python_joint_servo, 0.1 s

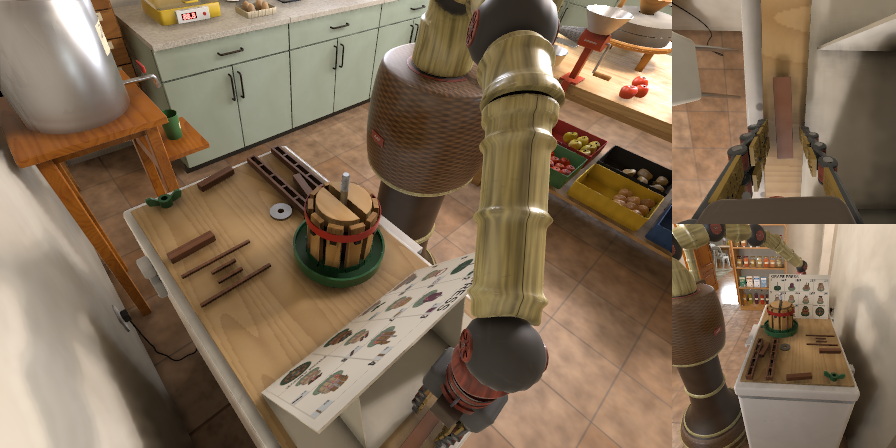R joints -55 71 16 37 0 56 38, 496 663 40, 0 -1 -100, 29 -96 1, 42. Torso joints 402. Base. Camera 746 709 674, -35 -58 -73, -89 46 6
arm.servo_j([-0.959, 1.245, 0.282, 0.641, -0.003, 0.971, 0.672])
arm.gripper.move(0.042)
torso.move(0.402)
base.move(0.000, 0.000, 0.000)

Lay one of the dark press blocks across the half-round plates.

arm.servo_j([-0.959, 1.245, 0.282, 0.641, -0.002, 0.973, 0.671])
arm.gripper.move(0.009)
